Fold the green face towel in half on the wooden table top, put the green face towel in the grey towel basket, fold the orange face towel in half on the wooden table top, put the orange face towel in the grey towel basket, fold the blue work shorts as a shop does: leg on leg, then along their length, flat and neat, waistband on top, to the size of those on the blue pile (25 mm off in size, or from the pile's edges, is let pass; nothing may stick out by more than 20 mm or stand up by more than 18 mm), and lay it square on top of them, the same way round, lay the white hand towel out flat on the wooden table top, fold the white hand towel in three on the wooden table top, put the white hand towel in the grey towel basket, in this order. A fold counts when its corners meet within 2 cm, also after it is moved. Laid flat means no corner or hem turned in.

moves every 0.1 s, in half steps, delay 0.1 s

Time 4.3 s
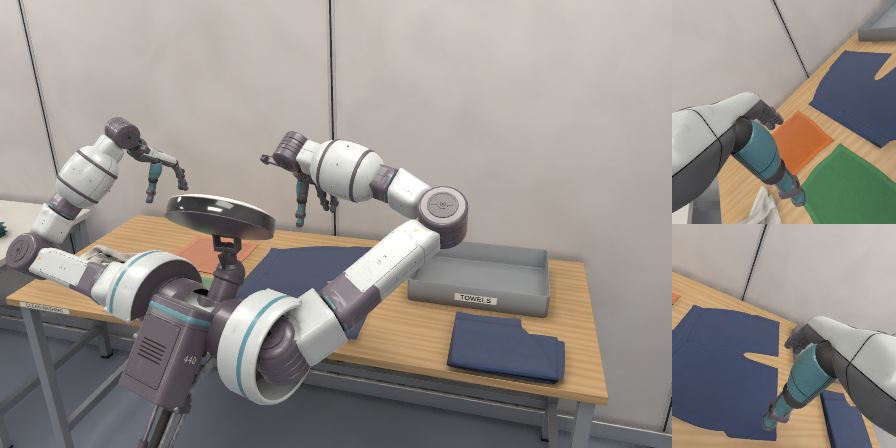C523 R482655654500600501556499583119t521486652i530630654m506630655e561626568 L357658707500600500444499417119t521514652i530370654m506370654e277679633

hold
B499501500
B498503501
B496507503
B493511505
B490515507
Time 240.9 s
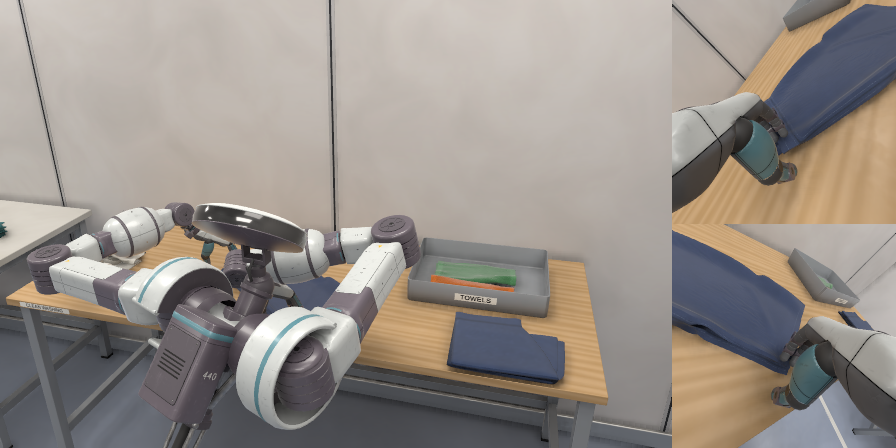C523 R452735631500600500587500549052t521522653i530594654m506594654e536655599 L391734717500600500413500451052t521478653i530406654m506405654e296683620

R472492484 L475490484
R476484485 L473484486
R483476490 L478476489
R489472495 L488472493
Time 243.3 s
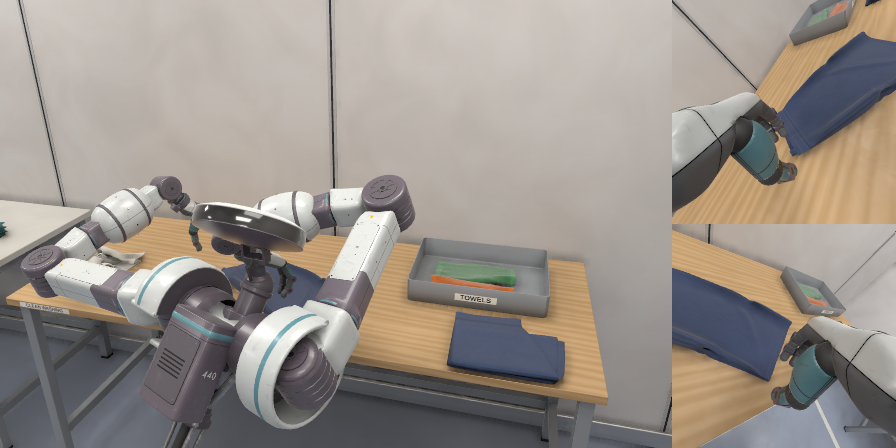C523 R448708629500600500587500549052t521522653i530594654m506594654e531626590 L385709713500600500413500451052t521478653i530406654m506405654e295683618

R502500514500496500500 L499500502500494500500
R506500532502490501500 L499500504498488499500
R513502554500482503500 L501500506498482499500
R516502566502476504500 L502502507498476496500
R516502573505472504500e530514490 L501502508498474496500
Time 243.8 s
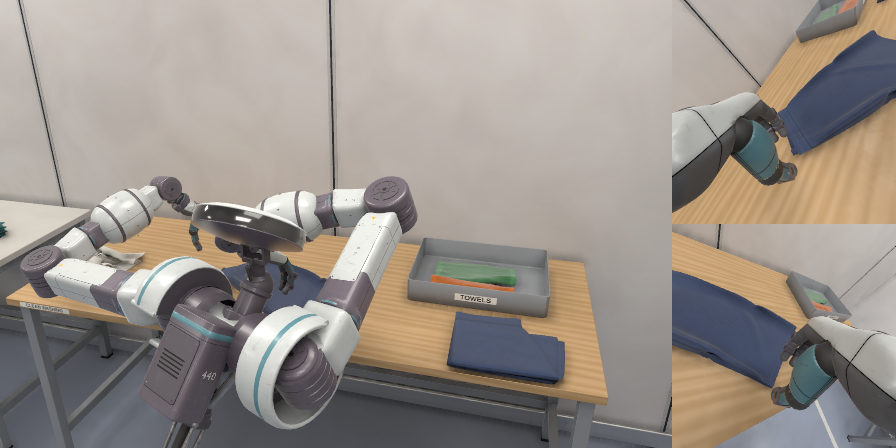C523 R449708635500600500583500555052t521522653i530594654m506594654e534627590 L385709714501600499417500445052t521478653i530406654m506405654e295683617

R516502573505472504500t501499500i500501500m500501500e531512488 L500502510497474498500t500501500
R515502575505472504500e534530495 L501500508498474499500
R516502576505474504500e539560504 L501502508500472497500
R519502576505474504500e536562504 L501502508498472496500
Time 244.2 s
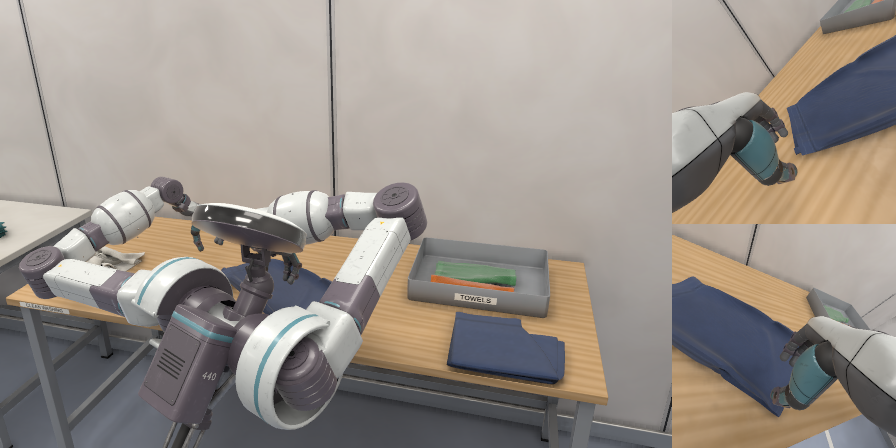C523 R452708650497600501571501570053t521521653i530595654m506595654e540631589 L385709716503600497429500430053t521479653i530406654m506405654e294683616

R517504575504472505500e531544498 L501502508497474498500i500499500m500499500
R515502575504472505500 L500502507498474499500
R516502573505474504500 L500502507500474497500
R515502568505476504500 L500502507498476496500
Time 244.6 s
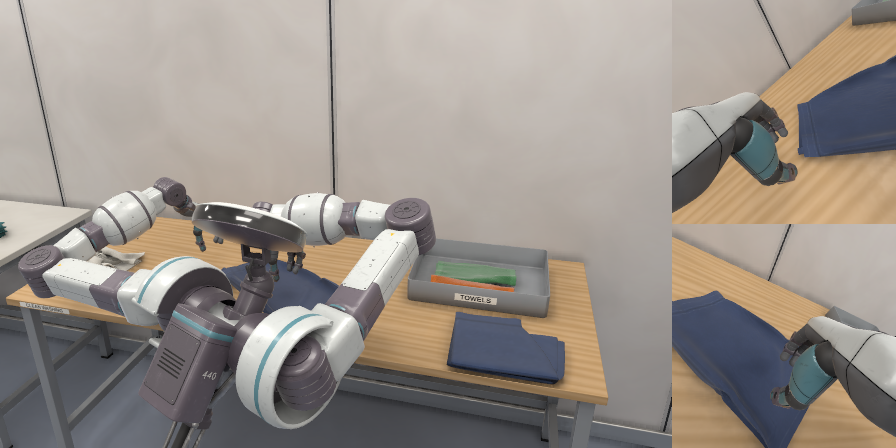C523 R455709666495600502556501583054t522521653i530595654m506595654e546641589 L386710717505600497444500417054t521479653i530405654m506405654e294682616

R514502559505478504500e515520496 L501502506497480498500
R511502545503484502500e510514497 L500502503498484499500e500492503
R508500530503490502500e506510499 L500500503500490500500
R504498515503494502500 L499498502500494500500
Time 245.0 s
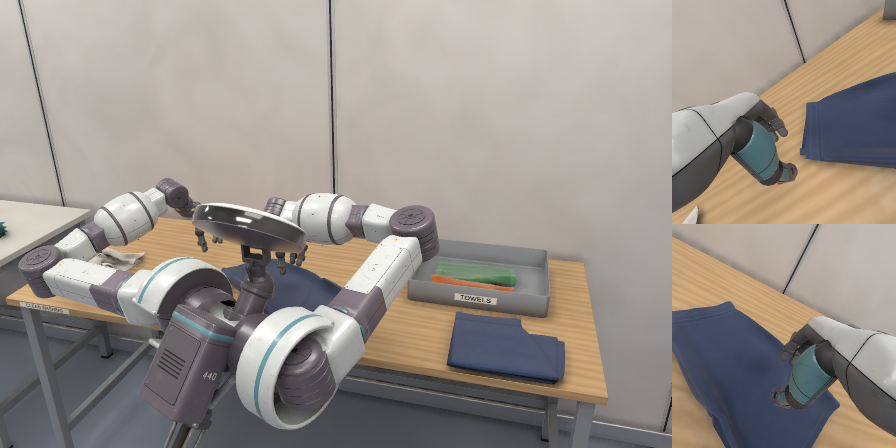C523 R458709678493600503543501590054t522521653i530595654m506595654e548645589 L386710718508600496457500410054t521479653i530405654m506405654e294682616

R501500506 L500500500500498500500
hold
hold
hold
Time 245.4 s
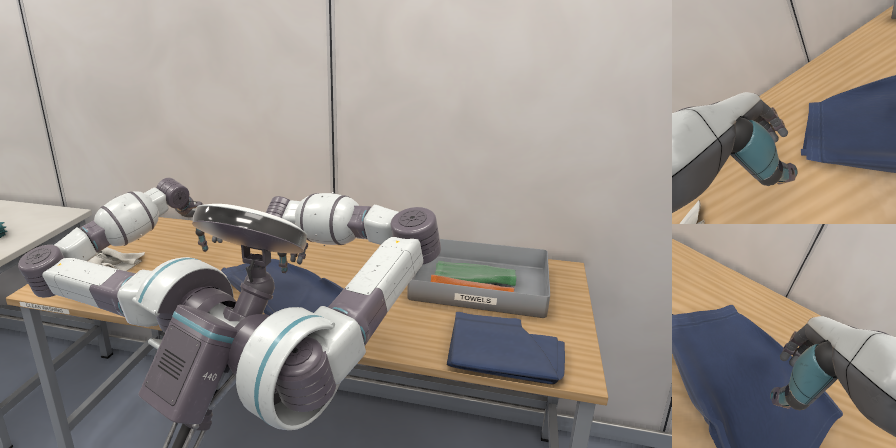C523 R459709680492600504540500592054t522521653i530595654m506595654e549646589 L386710719508600496460500409054t521479653i530405654m506405654e294682616

R501500498 L503500500
R504500498 L506500502 B500500502
R507500498500502500500 L509500501500502500500 B500500503
R510500497 L512500501 B501500505
R512500497500502500500 L516502502500502500500 B501500506
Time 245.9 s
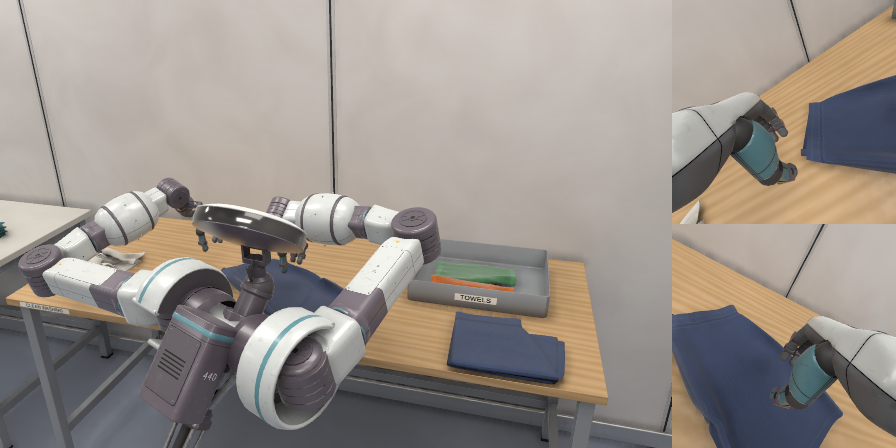C523 R459709680492600504540500591054t522521653i530595654m506595654e549646589 L386710719508600496460500409054t521479653i530405654m506405654e294682616

R515500496500502500500 L519502504500502500500 B501500507
R518500496500504500500 L522500504500504500500 B501499508
R519500494500504500500 L525498503500504500500 B501499510
R523500492500504500500 L529500504500504500500 B501499511
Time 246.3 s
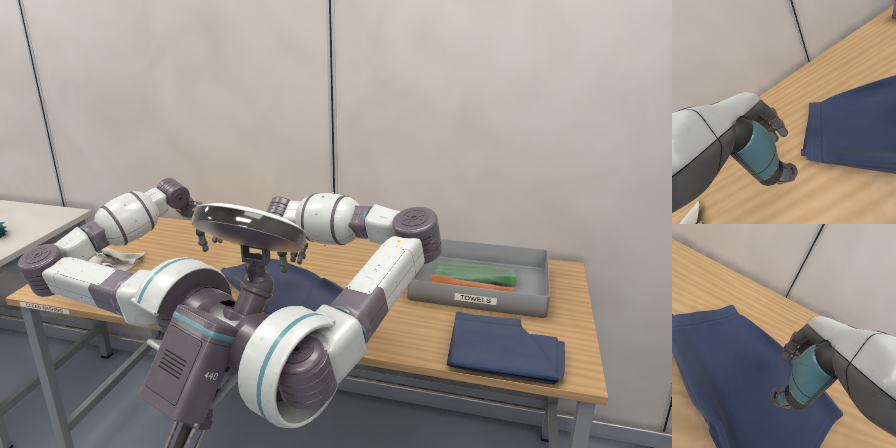C523 R459709680492600504540500592054t522521653i530595654m506595654e550647590 L386710719508600496460500408054t521479653i530405654m506405654e293682616

R526500492498506499500 L534500505500506500500 B502499512
R528500493498506499500e514494488 L535500506500506500500 B502499513
R530502492500506500500e519494484 L540500507500506500500 B502499515
R533500492500506500500e523496482 L541502505500506500500 B502499516
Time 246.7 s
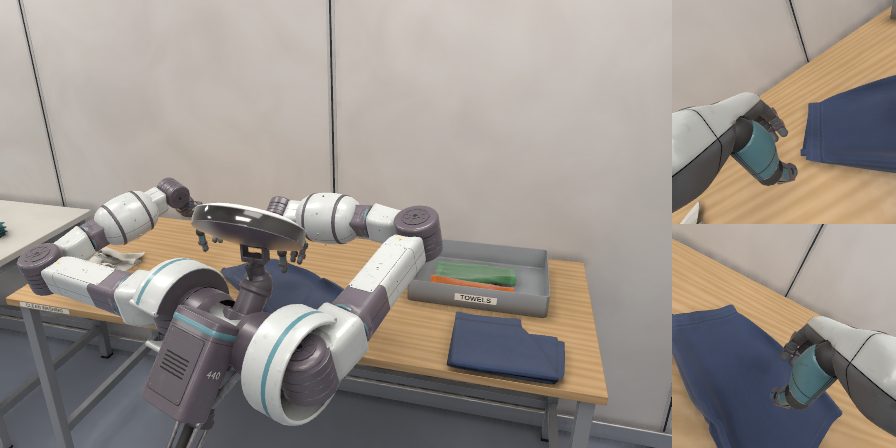C523 R459709680492600503541500591054t522521653i530595654m506595654e551646593 L386710719508600496459500409054t521479653i530405654m506405654e293681617

R534498488500506500500e523498482 L544500505500506500500 B502499517
R535500489500506500500e524496480 L545500506500506500500 B502499518
R540502489500508500500 L549500508500508500500 B502499519
R540500489500508500500 L551500508501508498500 B503499519
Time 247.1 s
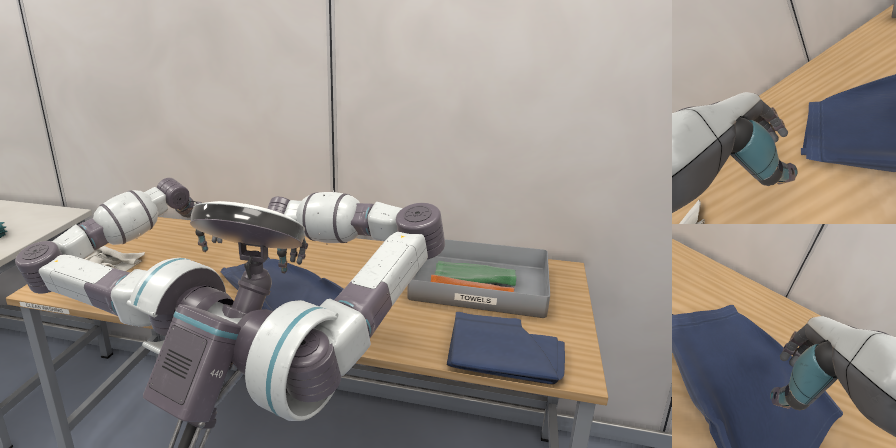C523 R458709680492600504540500592054t522521653i530595654m506595654e553646595 L386710719507600496460499408054t521479653i530405654m506405654e292679617

R544500487498508499500 L554500507501508498500 B503499520
R544500487498508499500 L556500508500508500500 B503499521
R545500486500508500500e529498477 L559500508500508500500 B502499522
R545500486500508500500e530496475 L559500508500508500500 B503498523
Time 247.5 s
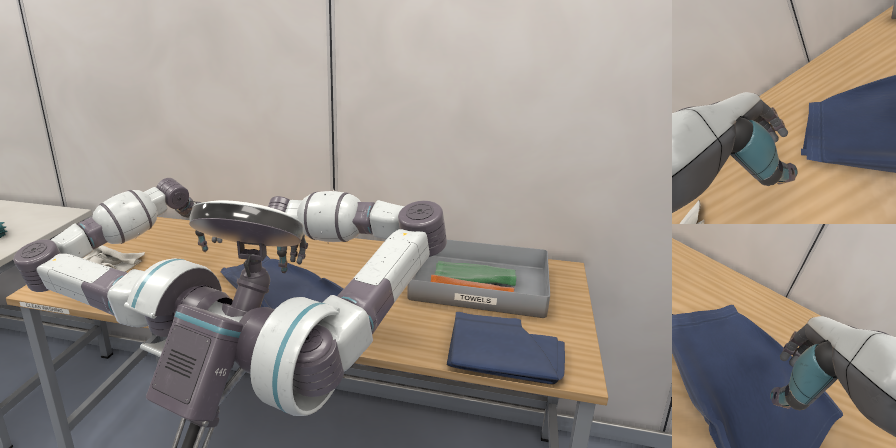C523 R458709680492600504540500592054t522521653i530595654m506595654e554646599 L386710719508600496460500409054t521479653i530405654m506405654e290678618

R549500484500510500500e532494474 L561500508500510500500 B503498524
R551502485500510500500e530498475 L563500509500510500500 B503498524
R552500486500510500500e530500475 L565500510500510500500 B503499524
R551500485498510499500e533502475 L565502510500510500500 B503499525
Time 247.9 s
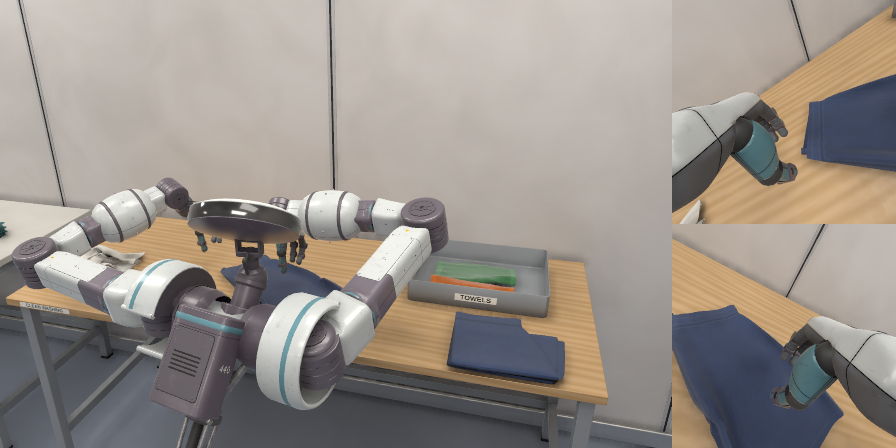C523 R458709680492600504540500592054t522521653i530595654m506595654e556645603 L385710719508600496460500408054t521479653i530405654m506405654e289676618

R551498485498510499500e532496474 L567500510501510498500 B503499526
R551498485500510500500e536498472 L567500510501510498500 B503498526
R552500483500510500500e536498472 L567500507500510500500 B504498526
R555502483500510500500e536500472 L569500508500510500500 B504498526
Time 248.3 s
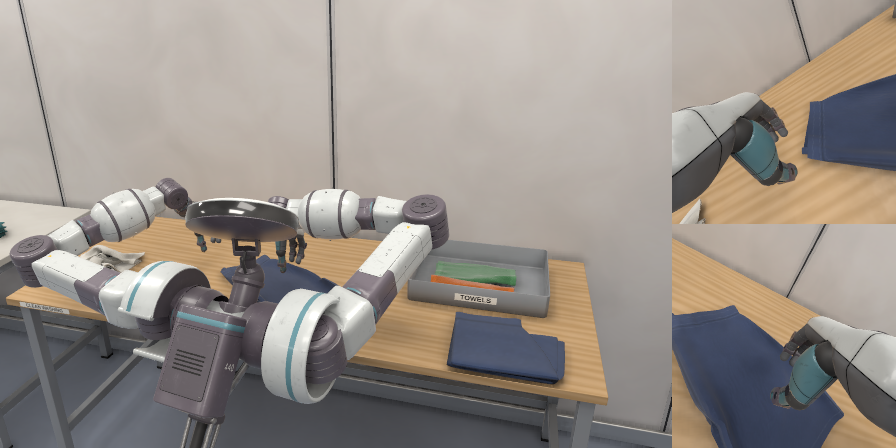C523 R457709681492600504540500592054t522521653i530595654m506595654e558645608 L385710719508600497460500408054t521479653i530405654m506405654e288675618

R555502486498510499500e537496470 L569500511500510500500 B503498526
R553502485498510499500 L566502511500510500500 B503498526
R553498485500510500500 L567498510500510500500 B503499526
R552498483500510500500 L567498510501510498500 B503499526
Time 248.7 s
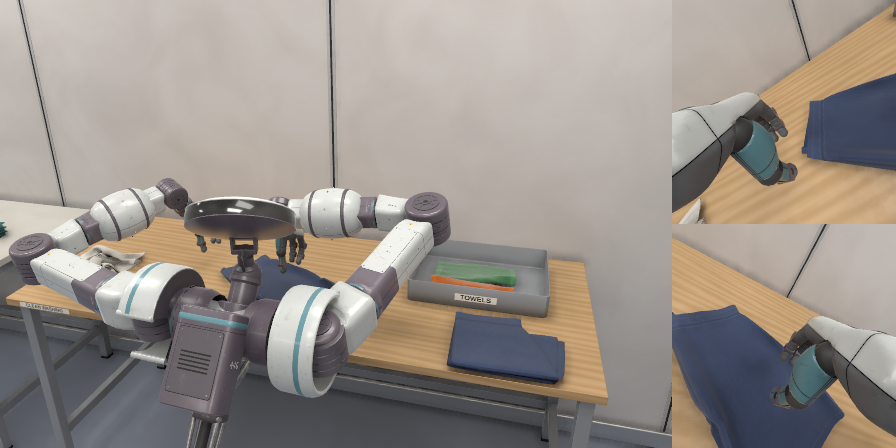C523 R457709681492600504540500592054t522521653i530595654m506595654e559645613 L384710719507600496460499408054t521479653i530405654m506405654e288673618

R553502485498510499500 L567500510501510498500 B503499525
R552500483498510499500e534496470 L566500508500510500500e531498542 B504498525
R551500485500510500500e534494470 L566500508500510500500e530500544 B504498525
R549500487500510500500 L565502510500510500500e531502545 B503498525
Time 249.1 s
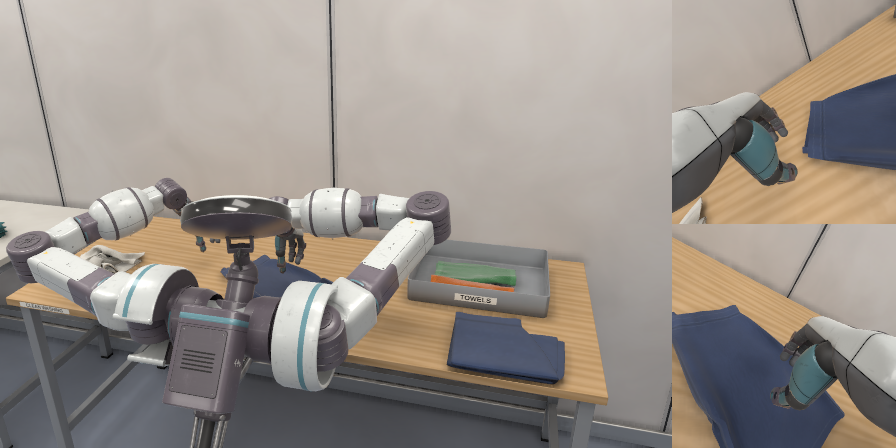C523 R457709680492600503540500592054t522521653i530595654m506595654e561646618 L384710718508600497460500408054t521479653i530405654m506405654e287672618

R551502485500510500500 L562500510500510500500 B503499524
R548498485500508500500e534498470 L560498509500508500500 B503499523
R547496487500508500500 L560498509501508498500 B503499523
R547500487498508499500 L561500508501508498500e529496538 B503498523
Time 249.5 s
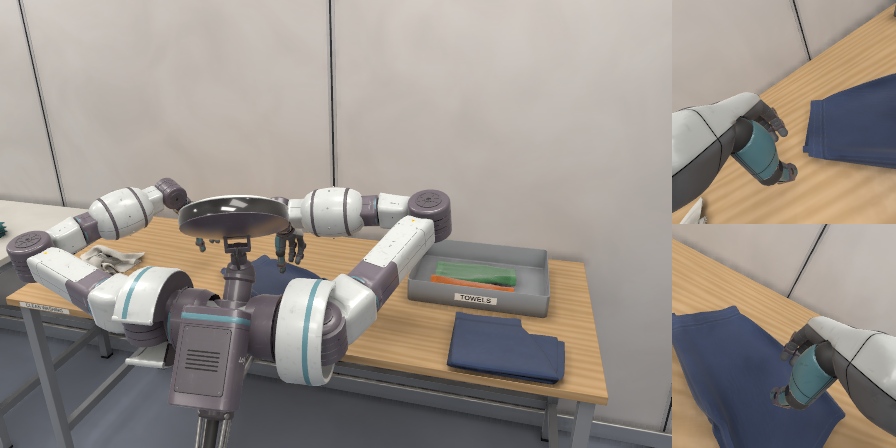C523 R457709681491600504539500592054t522521653i530595654m506595654e562646622 L384710719507600496461499408054t521479653i530405654m506405654e287671618

R545504486498508499500 L557502507500508500500e526504536 B503498522
R543500489500508500500 L553502509500508500500e527504537 B502499521
R540500489500508500500 L550500509500508500500 B502499520
R538500488498508499500 L549498508500508500500 B502499519
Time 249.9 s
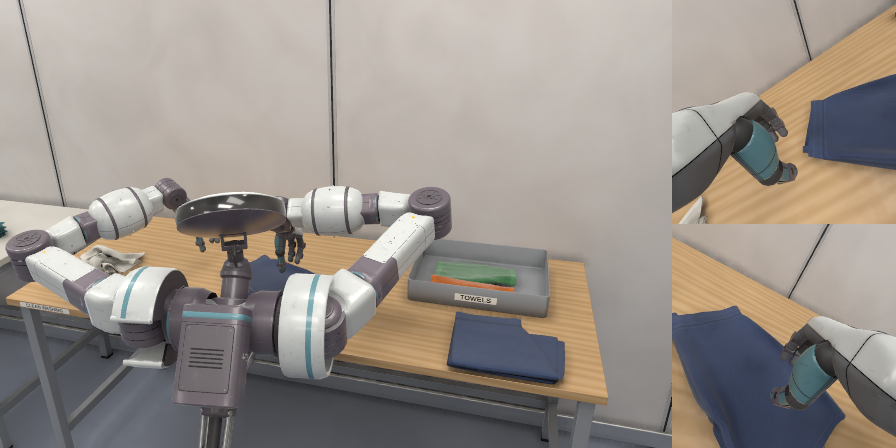C523 R456709681491600504539500592054t522521653i530595654m506595654e563646626 L383710719508600497461500408054t521479653i530405654m506405654e286671617

R537498487500508497500 L547496507500508500500 B503499518
R537502490500508500500 L547500507500508500500 B502499517
R533502492500506500500e523498479 L542502506500506500500 B502499516
R530500492500506500500e519496481 L538502506500506500500 B502499515
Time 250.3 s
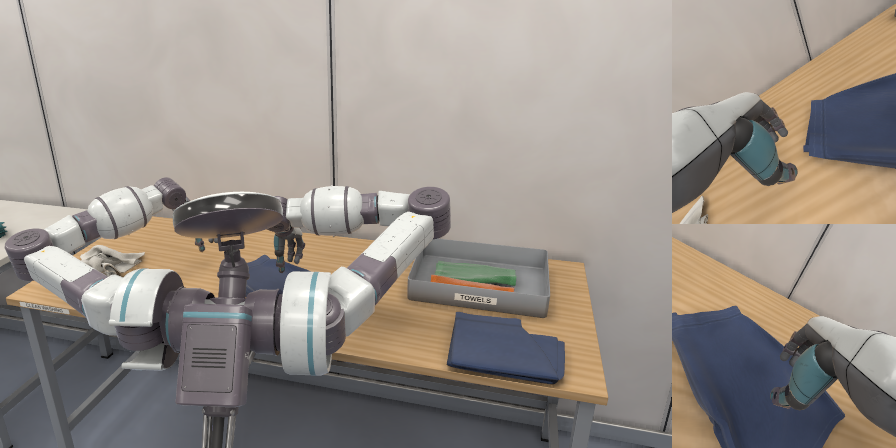C523 R456709681492600504539500592054t522521653i530595654m506595654e563648629 L383710719507600496461500408054t521479653i530405654m506405654e286669617

R527498490e516494482 L535500503 B502499514
R526500492500504500500e520500483 L532502506501504498500 B502499513
R524500495500504500500e517504487 L531500505501504498500e513506519 B501499511
R521500495500504500500 L526500504500504500500 B501499510
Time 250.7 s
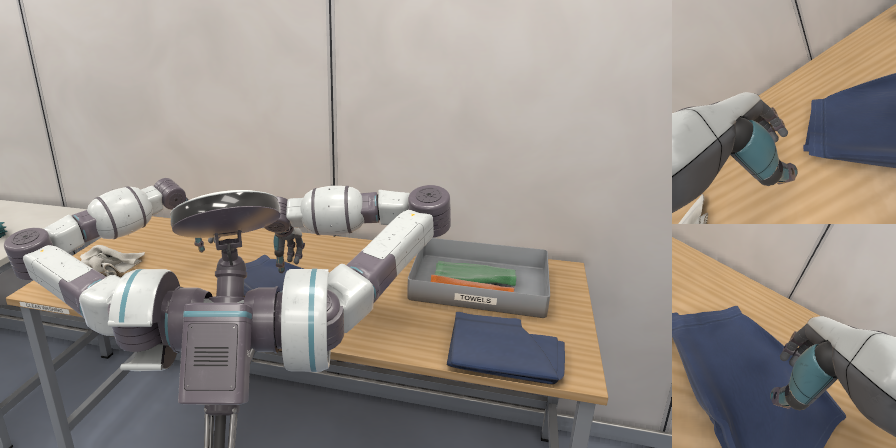C523 R456709681492600504539500592054t522521653i530595654m506595654e563647631 L383710718508600497461500408054t521479653i530405654m506405654e286668616

R519500494498504499500 L523500502500504500500 B501499509
R516498495 L519498504500504500500 B501500508
R512500497500502500500 L515500503 B501500507
R508500499500502500500 L513500502 B501500505
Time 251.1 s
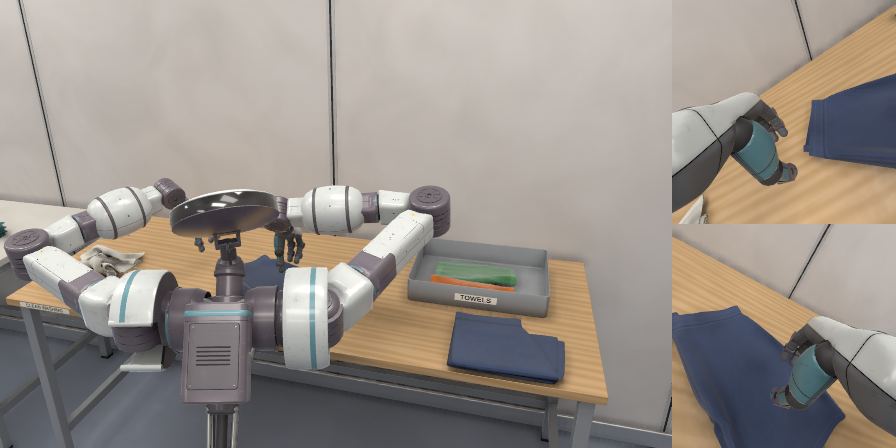C523 R456709681492600503538500592054t522521653i530595654m506595654e563648633 L382710718508600497461500408054t521479653i530405654m506405654e286669616

R508500499500502500500 L509498501500502500500 B501499504
L507500500
hold
hold
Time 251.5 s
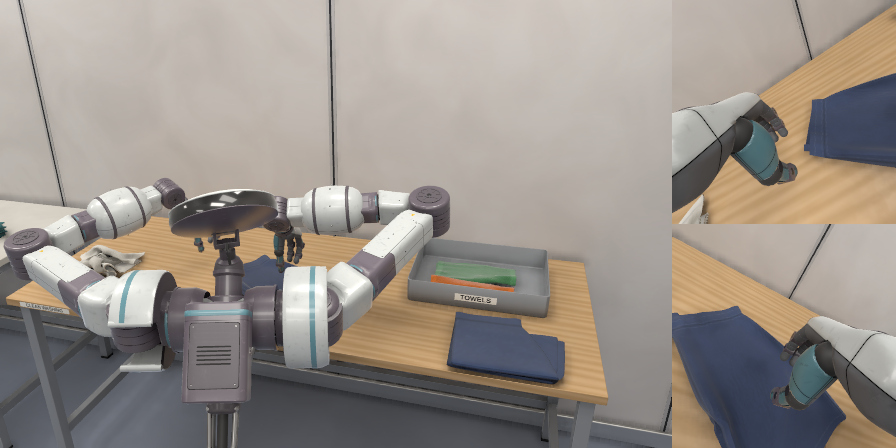C523 R456709681492600503539500592054t522521653i530595654m506595654e564648634 L382710718508600496461500408054t521479653i530405654m506405654e286668616

hold
hold
hold
hold
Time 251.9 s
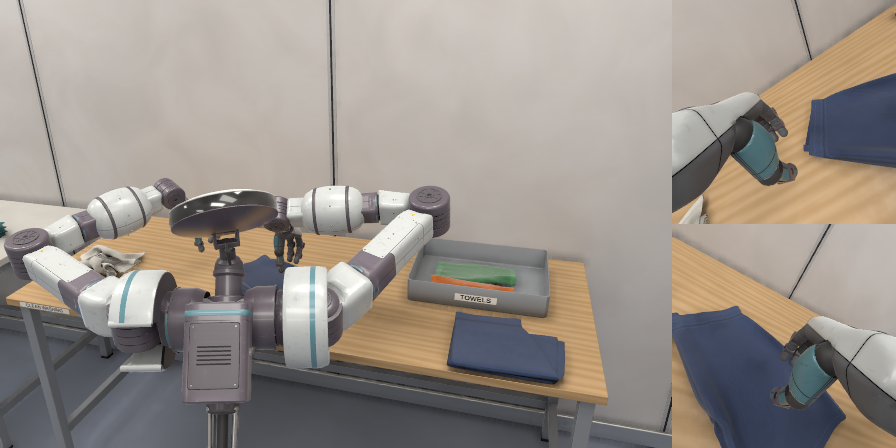C523 R456709681492600503538500592054t522521653i530595654m506595654e564648634 L382710718508600496461500408054t521479653i530405654m506405654e286668616

R495504511500494500500 L503504500501494498500
R488508526500488503500 L506508502501488498500
R481512543499480504500 L509512504501480496500
R477516555501476506500 L512516504501476496500
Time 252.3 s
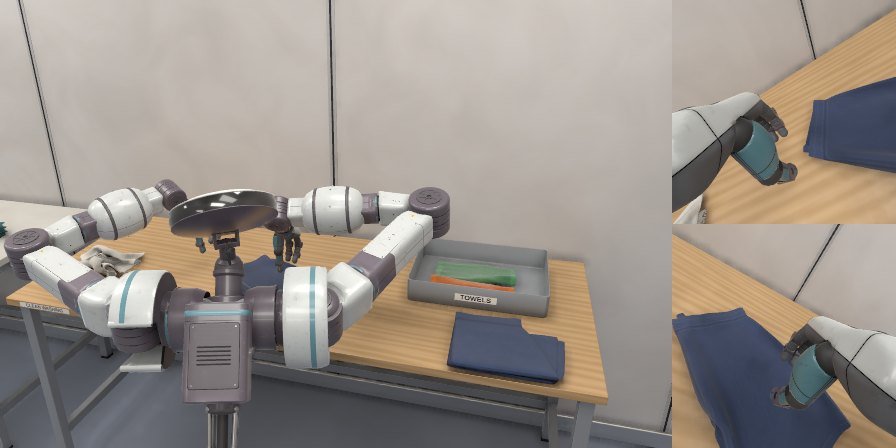C523 R454710684491600503533500594054t522521653i530595654m506595654e564650634 L383711718509600497466501406054t521479653i530405654m506405654e286668616

R474518560501472506500e501520506 L512518504501472496500
R474518560502472507500e502518504 L515518503502472494500
R474518560501472508500 L515518503502472494500
R474518560501472508500 L513518502502472494500
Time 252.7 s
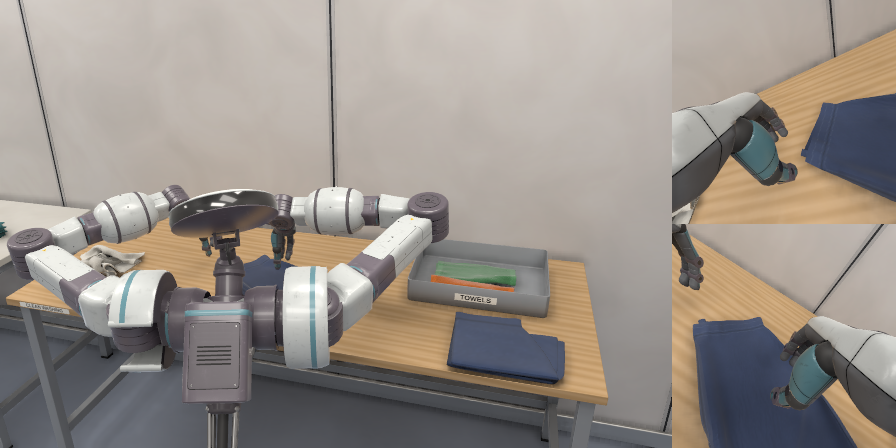C523 R448714697487599501514501599054t522521653i530595654m506595654e563654636 L386715720513599501486503401054t521479653i530405654m506405654e287669617

R474518560501472508500 L513518502501472496500e511512515
R474518560501472508500e492524511 L514518505501472496500
R472518562502472507500e488518513 L514520505501472496500
R472514562502472507500e484516515 L514516505504472495500
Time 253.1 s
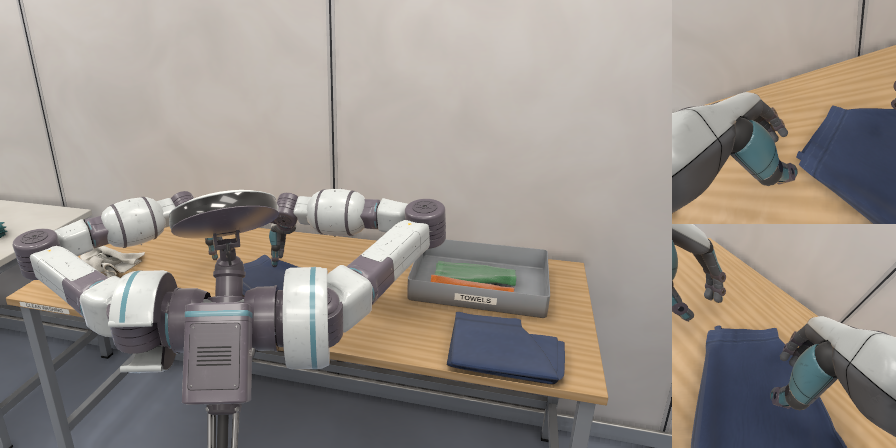C523 R443717709483599497494502600054t522521653i530595654m506595654e562659638 L389718721517599504506503400054t521479653i530405654m506405654e289671620

R472520559501472508500e481526519 L514520501502472494500
R472520562501472508500e481526519 L513518502502472494500
R474518563501472508500 L514518505501472496500
R472518562502472507500 L515518503501472496500e522494524
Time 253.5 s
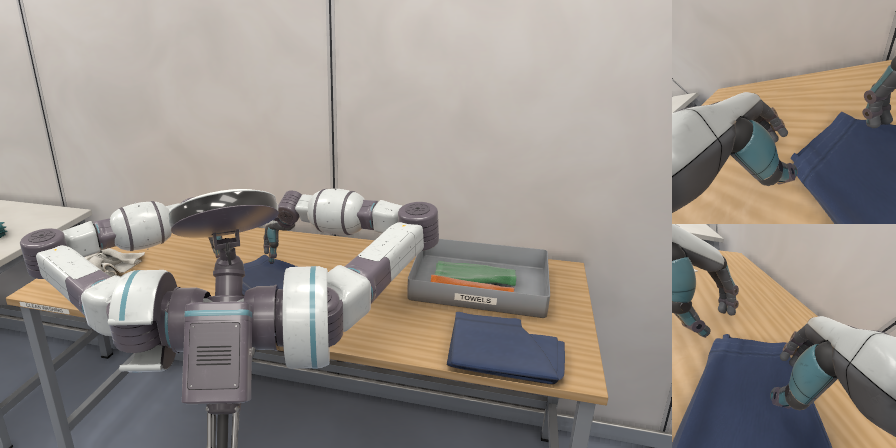C523 R436721721480598494473500596054t522521653i530595654m506595654e557663642 L392722721519598510527504404054t521479653i530405654m506405654e292672623

R472518562502472507500 L516516502501472496500e525480523
R472518559501472508500 L513516502501474496500e523486522
R474514556502474507500 L513516502501476496500
R480518547501478506500 L510518503501478496500
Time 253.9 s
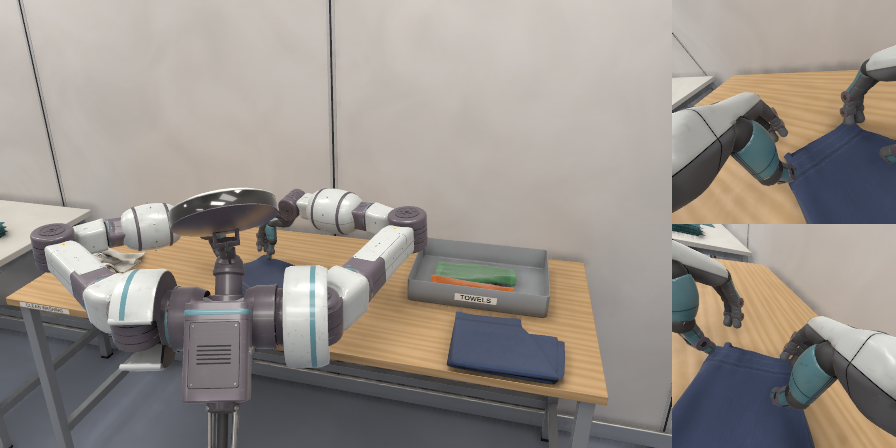C523 R431724733477597490454499589054t522521653i530595654m506595654e550668648 L395725722521597514545504411054t521479653i530405654m506405654e297670628

R482508539501484506500 L510510503501482498500
R490508525502490504500 L504506501501488498500
R493502512 L503502500
R498502503502498501500 L501500498500498500500
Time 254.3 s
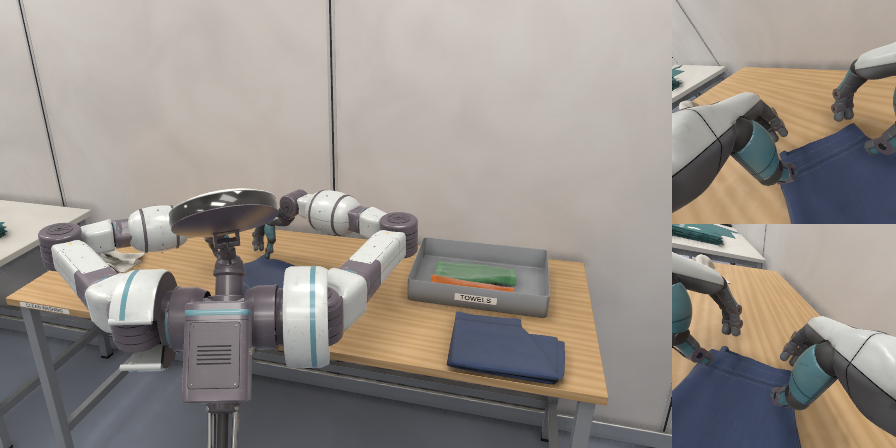C523 R427726741476596488445497584054t522521653i530595654m506595654e544674652 L397727723521596518555503417054t521479653i530405654m506405654e300671631

hold
hold
R502504501 L500506500
R500510500 L500512500
